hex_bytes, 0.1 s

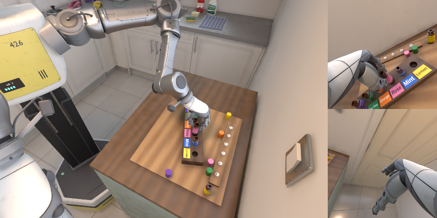R -189 373 79, 0 100 0, 64 0 -77, 104, tips 9 -10 133, 25 112 135, 7 113 135, -11 113 131. L 145 594 457, 2 100 0, -98 2 21, 13, tips 16 -34 134, 26 -67 136, 6 -60 134, -11 -46 60. Base. Camera 699, 0 73 68, 100 0 0

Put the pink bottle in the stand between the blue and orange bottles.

800800800800800800000800800800800800800800800800800800800800800800800800800FFF7F580480C800800800800800800800800800800800800
